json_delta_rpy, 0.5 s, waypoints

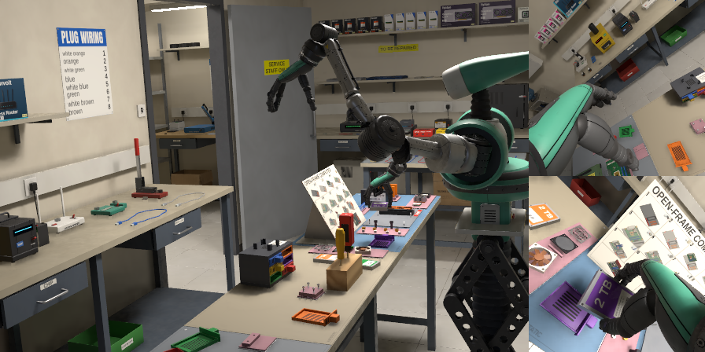R 434 -484 156, 0 0 -100, 99 16 0, 64, tips 16 7 125, 24 86 126, 6 86 125, -10 43 56, -22 42 51. L 482 330 624, 0 0 -100, -100 1 0, 96, tips 15 12 123, 21 -106 124, 4 -106 125, -13 -107 122, -28 -104 102. Base. Camera -167 2068 763, 39 -90 -18, -92 -39 -6

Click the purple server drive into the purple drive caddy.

{"right": {"position": {"x": -4.8, "y": 4.8, "z": -65.1}, "rotation": {"roll": 0.2, "pitch": -0.5, "yaw": -9.2}, "grip": 0.51, "thumb": {"thumb_x": 2.1, "thumb_y": 40.0, "thumb_z": -8.0}, "index": {"index_x": -1.9, "index_y": -21.9, "index_z": -2.5}, "middle": {"middle_x": -0.8, "middle_y": -20.7, "middle_z": -4.2}, "ring": {"ring_x": -0.1, "ring_y": 0.3, "ring_z": -0.1}, "little": {"little_x": 0.8, "little_y": -0.8, "little_z": 0.4}}, "left": {"position": {"x": 0.0, "y": 0.2, "z": -0.1}}, "base": {"forward": 0.0, "left": -0.1, "turn_left": 0.0}}
